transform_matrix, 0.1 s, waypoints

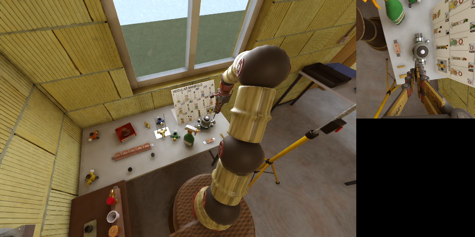R 516 -339 231, 1 -2 -100, 99 -13 1, 4. Base. Camera 44 158 945, 57 -23 -79, -38 -93 0
matrix: 0.127 0.992 0.013 0.516 0.992 -0.127 -0.017 -0.339 -0.016 0.015 -1.000 0.231; gripper: 0.004
base: 0.000 0.000 0.000

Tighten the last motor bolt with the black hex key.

matrix: -0.575 0.818 0.013 0.567 0.818 0.575 -0.015 -0.295 -0.020 0.002 -1.000 0.231; gripper: 0.000
base: 0.000 0.000 -0.001
